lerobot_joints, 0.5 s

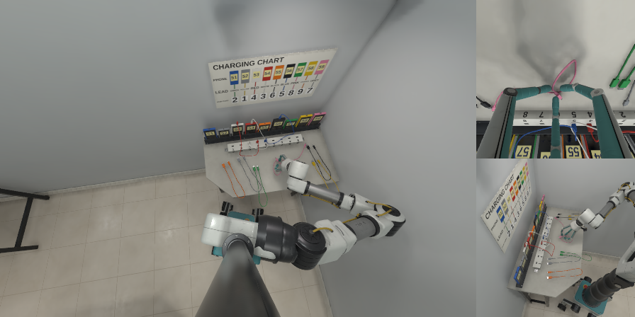R joints 53 65 -92 139 29 -67 4, 452 -178 32, 40 15 -90, 13 97 21, 21, tips 0 -17 199, 15 9 200, -14 8 200. Torso joints 431. Base. Camera 35 1 1080, 35 8 -93, 20 -98 -1
{"j1.pos": 53.4, "j2.pos": 65.4, "j3.pos": -91.7, "j4.pos": 139.0, "j5.pos": 29.3, "j6.pos": -67.0, "j7.pos": 4.2, "grip.pos": 12, "thumb_x.pos": 0.0, "thumb_y.pos": -17.2, "thumb_z.pos": 199.4, "index_x.pos": 15.0, "index_y.pos": 8.8, "index_z.pos": 199.9, "middle_x.pos": -14.5, "middle_y.pos": 8.4, "middle_z.pos": 199.5, "t1.pos": 431.2, "forward.pos": 0.0, "left.pos": 0.0, "turn_left.pos": 0.0}

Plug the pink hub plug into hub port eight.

{"j1.pos": 65.1, "j2.pos": 57.1, "j3.pos": -87.0, "j4.pos": 132.9, "j5.pos": 57.3, "j6.pos": -79.4, "j7.pos": -2.4, "grip.pos": 12, "thumb_x.pos": 0.0, "thumb_y.pos": -16.9, "thumb_z.pos": 199.6, "index_x.pos": 15.1, "index_y.pos": 8.9, "index_z.pos": 199.8, "middle_x.pos": -14.5, "middle_y.pos": 8.5, "middle_z.pos": 199.5, "t1.pos": 431.2, "forward.pos": 0.0, "left.pos": 0.1, "turn_left.pos": 0.0}
